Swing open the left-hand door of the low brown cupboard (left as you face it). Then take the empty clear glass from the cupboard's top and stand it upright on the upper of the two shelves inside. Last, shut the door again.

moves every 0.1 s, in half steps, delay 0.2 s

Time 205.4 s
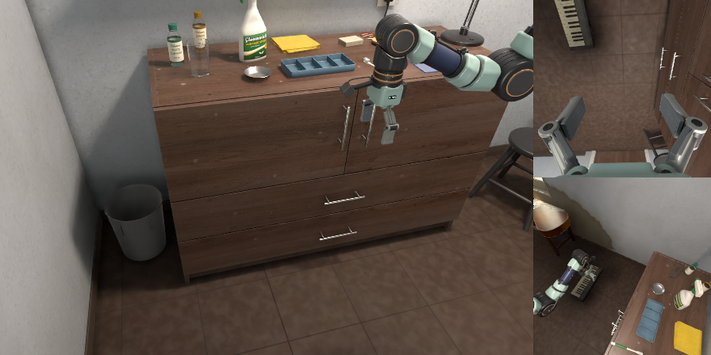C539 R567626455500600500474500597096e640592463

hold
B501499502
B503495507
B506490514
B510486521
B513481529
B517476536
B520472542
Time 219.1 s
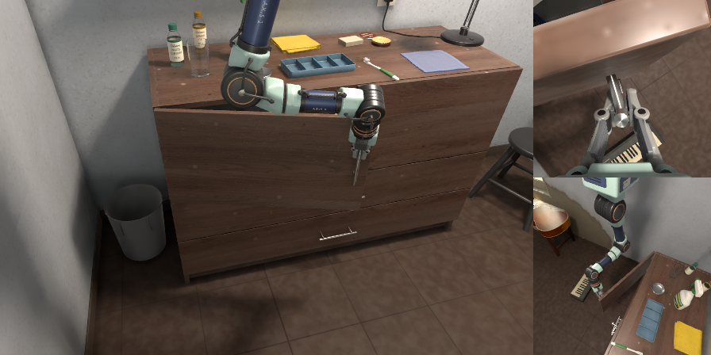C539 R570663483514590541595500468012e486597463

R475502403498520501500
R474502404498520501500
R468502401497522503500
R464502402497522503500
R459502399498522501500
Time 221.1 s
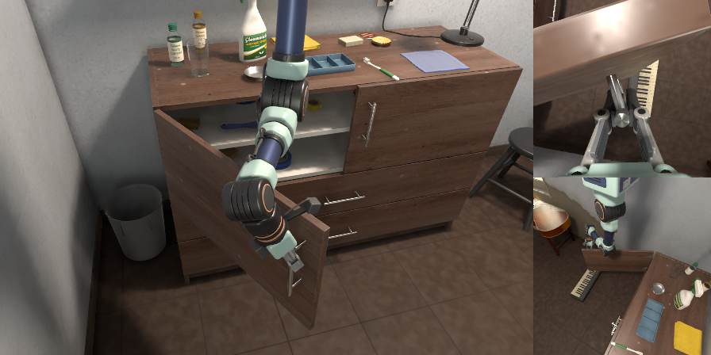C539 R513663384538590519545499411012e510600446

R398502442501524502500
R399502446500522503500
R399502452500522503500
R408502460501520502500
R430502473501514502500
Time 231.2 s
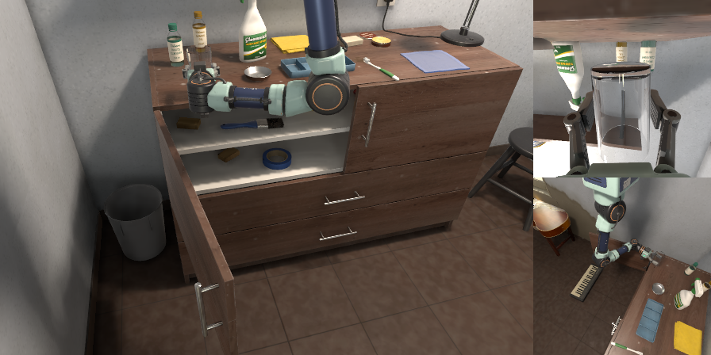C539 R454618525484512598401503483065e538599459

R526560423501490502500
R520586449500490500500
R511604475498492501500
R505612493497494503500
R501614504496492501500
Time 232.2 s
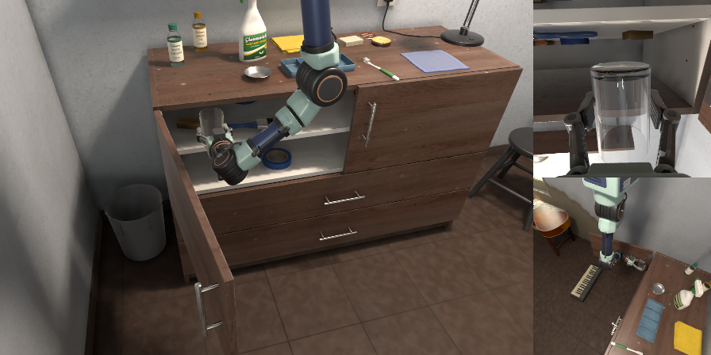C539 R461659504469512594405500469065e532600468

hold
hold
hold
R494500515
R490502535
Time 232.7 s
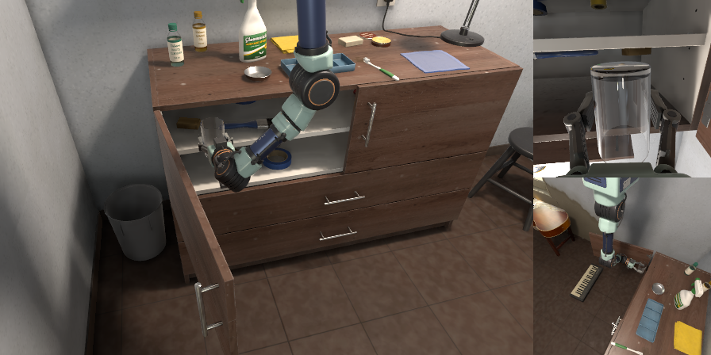C539 R461665505467514593406500467065e529601466

R484502553
R482502565
R478502576
R478502579
R481502574
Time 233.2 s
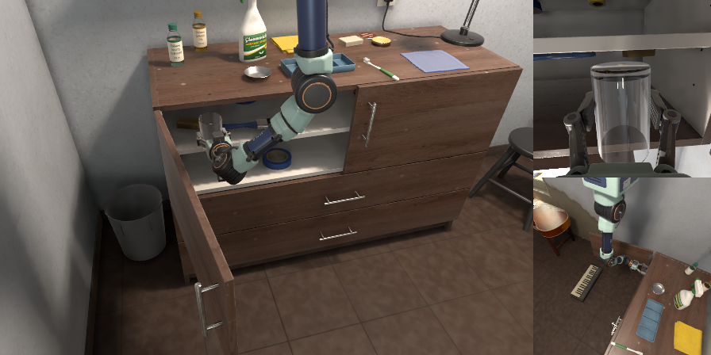C539 R458666515467514594406500467065e528601462

R483502564
R488504547
R493506529
R497510515
R496514508
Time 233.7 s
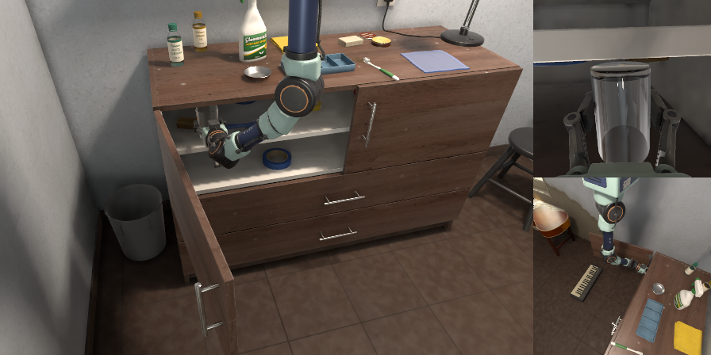C539 R453667533467514593406500467065e519602460

hold
hold
R502502499
hold
hold
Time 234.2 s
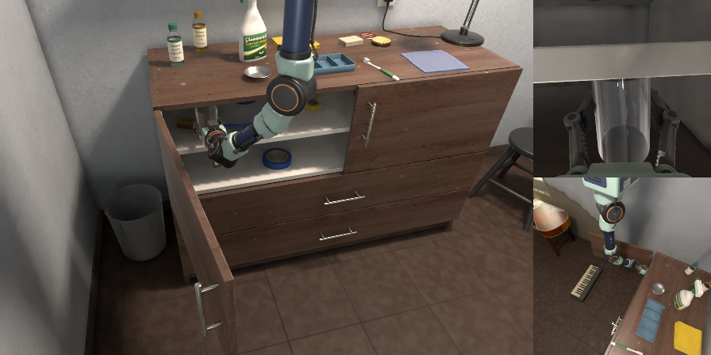C539 R452669535467514593406500467065e516602461

R500500500500500500531
hold
hold
hold
hold
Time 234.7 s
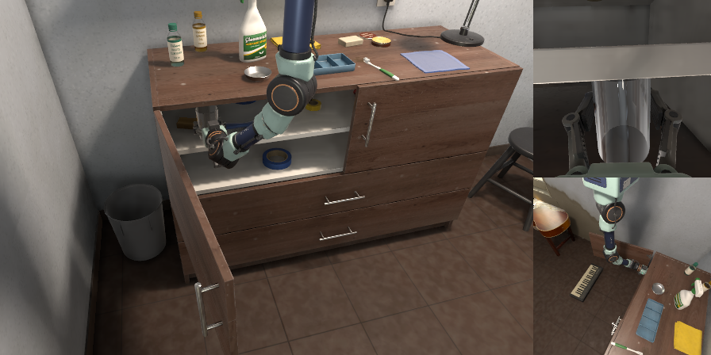C539 R452669535467514593406500467071e516602461

hold
R500500497
R506500485
R513498468
R518496450
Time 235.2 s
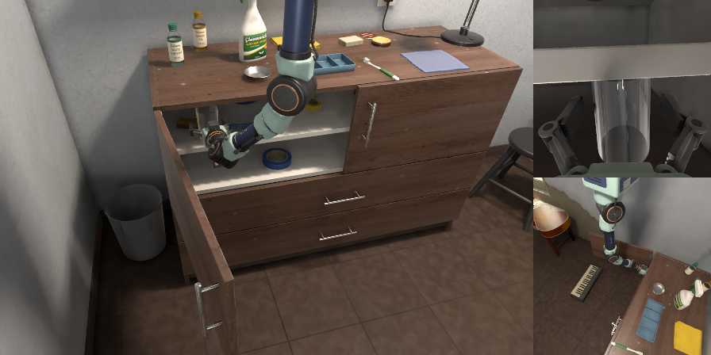C539 R452669535467514593406500467096e516602461

R521492441
R521490429
R526486423497498500500
R525482421495498497500
R523476425492498494500
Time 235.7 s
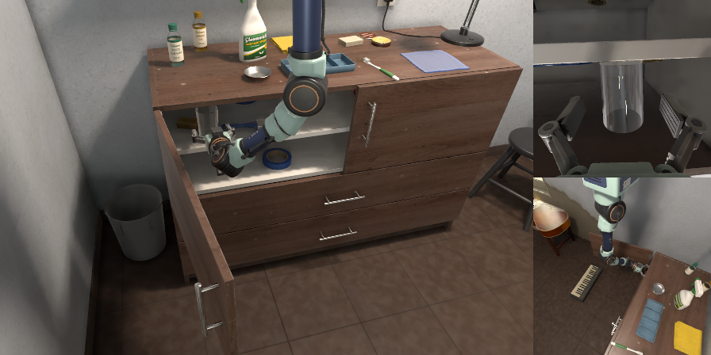C539 R457668522467514593406500467096e525601460

R520468425488496492500
R519462426484494490500
R516456426482490489500
R512448427478488487500
R509442427476488484500
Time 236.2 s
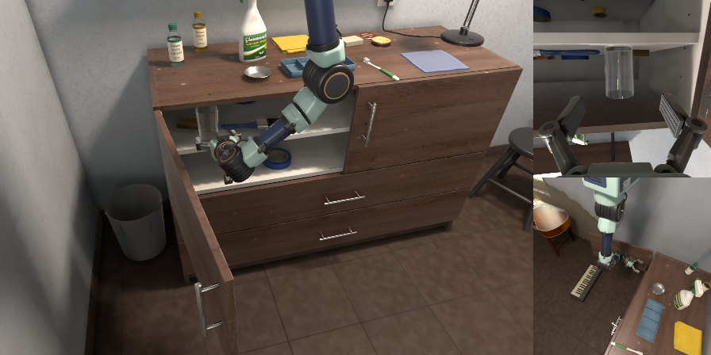C539 R463661501465525590407502464096e538598472

R507438428473486484500
R503440426472484482500
R502442428472482482500
R499446425471480485500
R498448423471480485493
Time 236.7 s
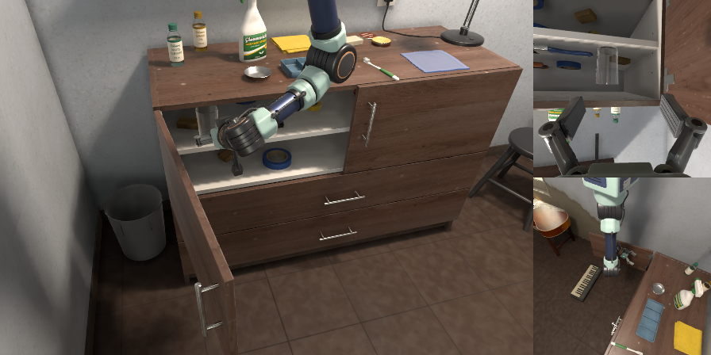C539 R466646482460550577413505451096e541594488

R495456420471480485500
R493462414473478486485
R491470406474476488500
R490478398474474488478
R488484390476474487500
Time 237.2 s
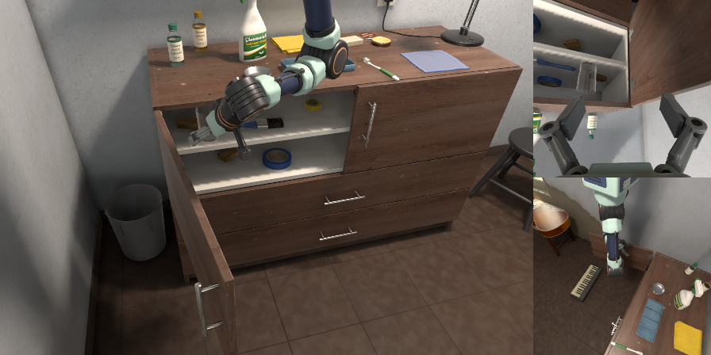C539 R465633461456573552425502434096e536594492

R487490388476474487483
R484494382477474488500
R486496384480474488490
R487496383481474487500
R487496383484476487490
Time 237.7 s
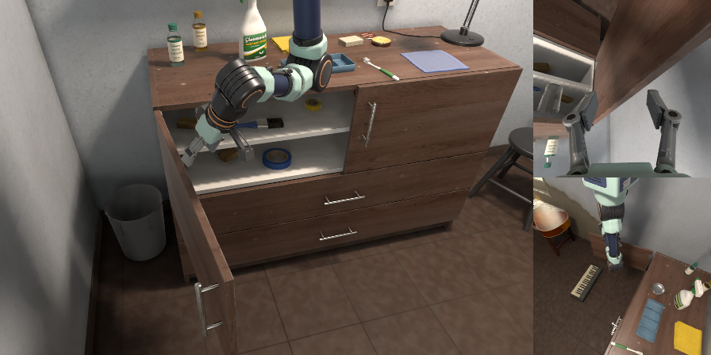C539 R462629432456586525442494419066e526599481

R488496384486476486500
R490496386486476486491
R490498383487474485500
R491500384490474482500
R492504386492474478500
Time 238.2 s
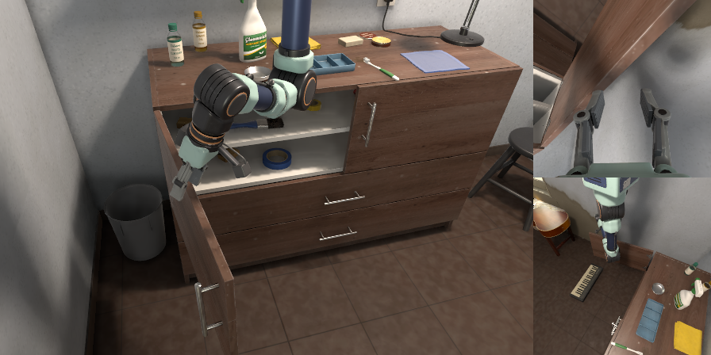C539 R460629402464593504460489409046e515602463

R495508392494472474500
R496516409498474470500
R499524425501476470500
R501530439503478469500
R502534453504478468500
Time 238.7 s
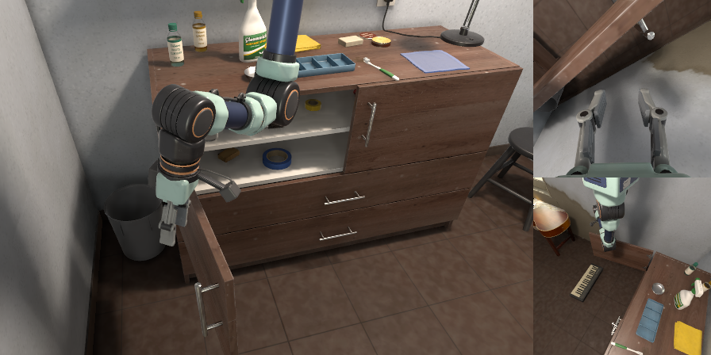C539 R459631375484599494481491402045e503599441

R502536465504480468500
R501540470506480466500
R503542476506482466500
R503542479504482468500
R504540486504484471500
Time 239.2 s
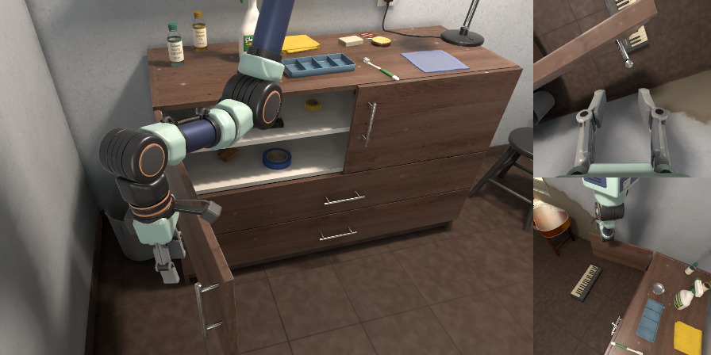C539 R460641363515599499499499400045e492592427

R504536489501486473500
R502526493499490480500
R503518497500492487500
R502508499500496494500
hold
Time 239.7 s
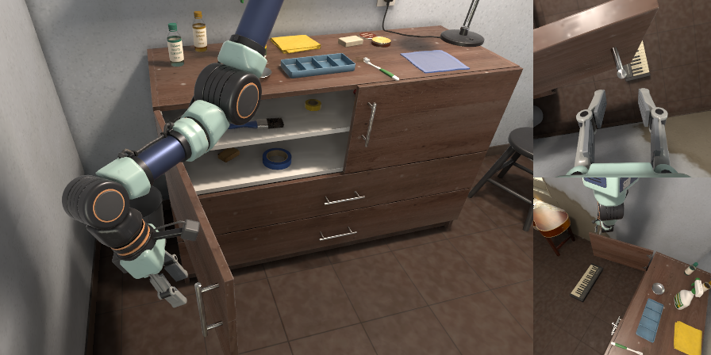C539 R461650359539592505513500401045e482583417

R498502501
hold
R500502500
R508508501
R517520501
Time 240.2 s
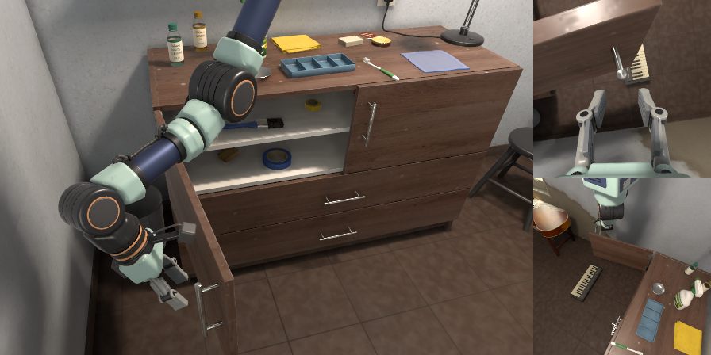C539 R461652359541591506514500401045e481581416

R528532505
R534540506
R532538504
R524530503
R518522503
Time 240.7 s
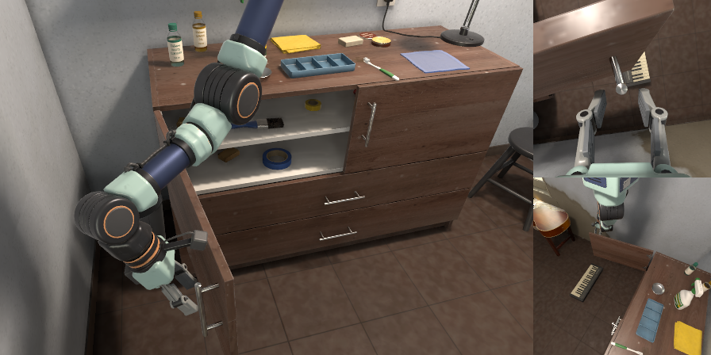C539 R466658360541591506514500401045e483583417

R515518503
hold
hold
R500500500
R500502500499500498460
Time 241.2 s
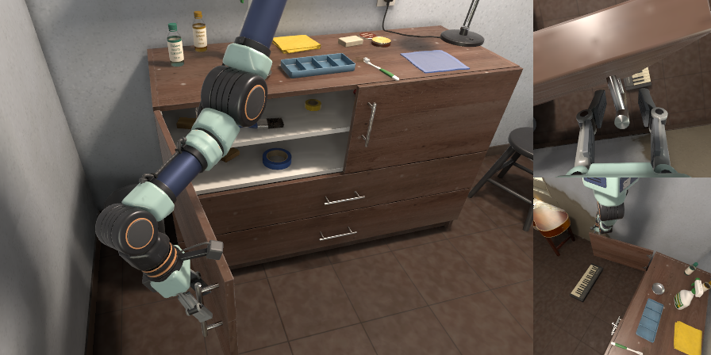C539 R471664360541591506514500401045e486584417

R500500500499500498460
R498500501500500500460
R500500500500500500467
hold
hold
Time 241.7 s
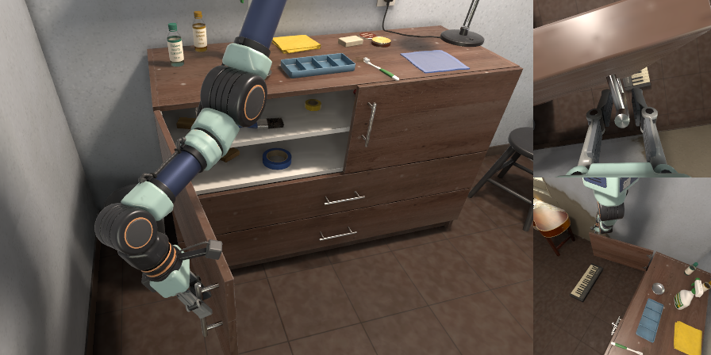C539 R471664360542591506514500401020e486585417

hold
hold
R516500507501496502500
R537500516501492502500
R566500528500488500500
R584500537502484499500
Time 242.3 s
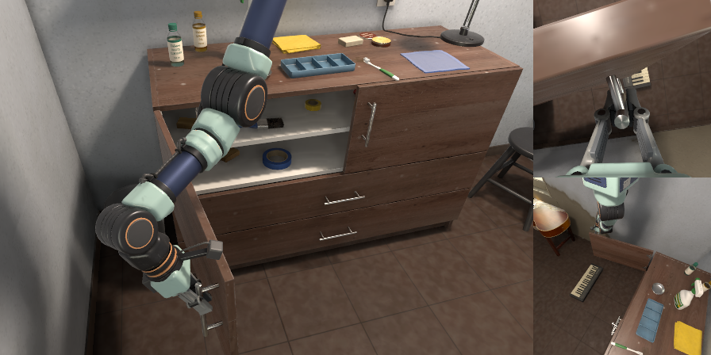C539 R472664360541591506515500401012e487585418

R595500548502480499500
R599500552502480499500
R600500559500478497500
R598500563500478497500
R594500567502478499500
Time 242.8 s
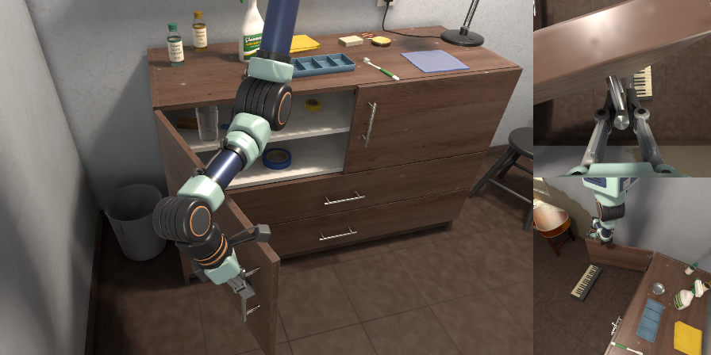C539 R493664370539591513530500405012e501596432

R589500568502480499500
R586500571502480499500
R587500578502478499500
R581500581502478499500
R578500583502480499500
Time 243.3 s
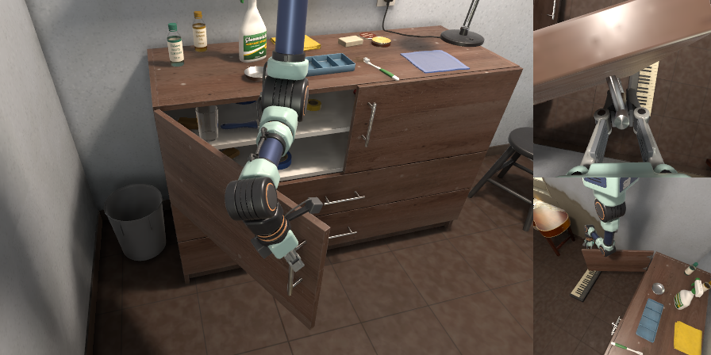C539 R518664388536591520549500413012e512601451

R576500587502478499500
R575500591502478499500
R566500591502480499500
R565500595502480499500
R560500596502480499500
